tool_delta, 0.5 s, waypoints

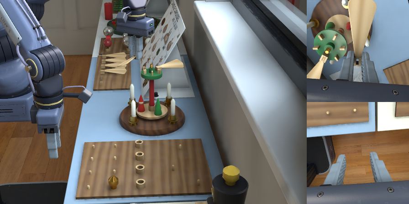R -247 608 978, 0 100 0, 5 0 -100, 40. L -60 521 1393, -1 100 1, -87 -1 49, 12. Base. Camera 743, 0 44 90, 100 1 0

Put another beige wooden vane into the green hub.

R500500500 L527458514501500550497 B500500500
